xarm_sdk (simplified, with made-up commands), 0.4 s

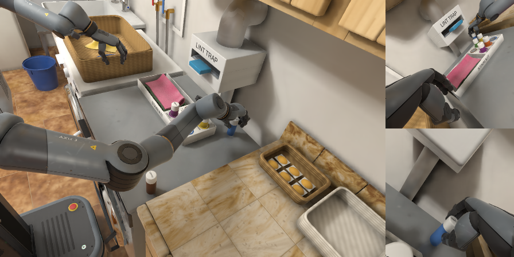R 821 -205 67, 32 1 -95, 95 1 32, 27, tips 17 26 123, 26 70 125, 6 68 124, -14 64 121. L 498 266 148, 13 -4 -99, -94 31 -13, 45, tips 16 -16 124, 26 -77 125, 6 -77 124, -15 -77 121. Base. Camera 254 -660 668, 45 57 -69, 85 -52 13
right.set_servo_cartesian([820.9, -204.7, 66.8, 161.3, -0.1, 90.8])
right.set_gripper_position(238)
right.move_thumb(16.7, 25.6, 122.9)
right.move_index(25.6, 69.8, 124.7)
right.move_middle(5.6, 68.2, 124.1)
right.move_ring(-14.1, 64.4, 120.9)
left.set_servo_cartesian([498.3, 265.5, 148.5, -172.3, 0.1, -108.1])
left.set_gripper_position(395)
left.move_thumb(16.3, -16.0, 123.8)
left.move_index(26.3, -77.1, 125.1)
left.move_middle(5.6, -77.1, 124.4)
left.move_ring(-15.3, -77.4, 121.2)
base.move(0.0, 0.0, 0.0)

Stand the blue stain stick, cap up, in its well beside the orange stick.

right.set_servo_cartesian([816.2, -204.0, 97.0, 161.3, -0.1, 90.8])
right.set_gripper_position(105)
right.move_thumb(17.4, 35.4, 121.0)
right.move_index(24.6, 61.6, 122.8)
right.move_middle(5.6, 66.2, 123.3)
right.move_ring(-14.2, 63.2, 120.4)
left.set_servo_cartesian([498.2, 265.6, 148.5, -172.3, 0.1, -108.1])
left.set_gripper_position(396)
left.move_thumb(16.4, -15.3, 123.8)
left.move_index(26.6, -77.1, 125.1)
left.move_middle(5.6, -77.2, 124.3)
left.move_ring(-15.3, -77.5, 121.2)
